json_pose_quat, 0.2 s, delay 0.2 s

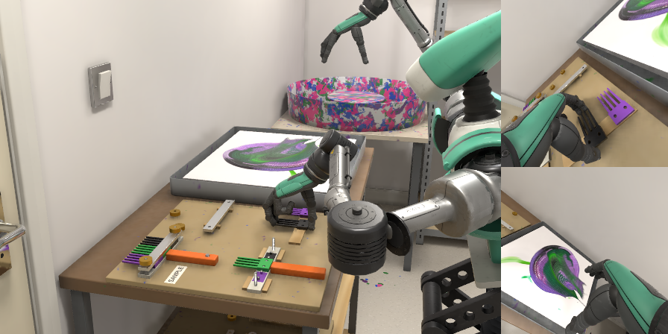R 424 -420 333, 0 0 -100, 100 0 0, 96, tips 15 -12 123, 21 106 124, 4 106 125, -13 107 122, -28 104 102. L 475 66 28, 0 0 -100, -99 12 0, 73, tips 15 -1 125, 24 -89 126, 6 -88 125, -10 -41 66, -21 -39 60. Base. Camera 243 1273 577, 25 -91 -32, -96 -26 0
{"right": {"position": [0.424, -0.420, 0.333], "rotation": [0.000, -0.707, -0.707, 0.000], "gripper": 0.096, "thumb": [0.015, -0.012, 0.123], "index": [0.021, 0.106, 0.124], "middle": [0.004, 0.106, 0.125], "ring": [-0.013, 0.107, 0.122], "little": [-0.028, 0.104, 0.102]}, "left": {"position": [0.475, 0.066, 0.028], "rotation": [0.001, -0.665, 0.747, 0.003], "gripper": 0.073, "thumb": [0.015, -0.001, 0.125], "index": [0.024, -0.089, 0.126], "middle": [0.006, -0.088, 0.125], "ring": [-0.010, -0.041, 0.066], "little": [-0.021, -0.039, 0.060]}, "base": [0.000, 0.000, 0.000]}

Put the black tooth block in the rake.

{"left": {"position": [0.474, 0.067, 0.035], "gripper": 0.054, "thumb": [0.016, -0.016, 0.125], "index": [0.024, -0.084, 0.126], "middle": [0.006, -0.080, 0.124], "ring": [-0.010, -0.041, 0.062], "little": [-0.020, -0.039, 0.057]}}
